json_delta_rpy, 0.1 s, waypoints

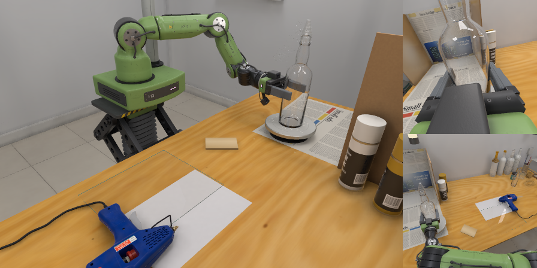R 538 292 162, 100 -10 -1, -10 -100 0, 83. Camera 941 -604 543, -59 63 -51, 73 68 0

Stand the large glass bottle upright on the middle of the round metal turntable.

{"arm": {"position": {"x": 0.0, "y": -1.4, "z": -2.5}, "rotation": {"roll": -0.1, "pitch": 0.2, "yaw": 0.0}, "grip": 0.77}}
